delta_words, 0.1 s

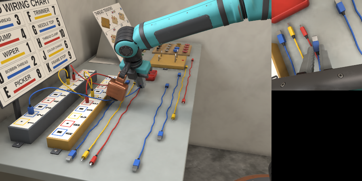R 22 419 997, 22 87 44, 89 0 -45, 13. Base. Camera 455, 0 41 91, 100 0 0

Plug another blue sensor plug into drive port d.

R left 10 up 44 near 20 tipnear 5 cw 10 tipleft 3 close 13 B500500500
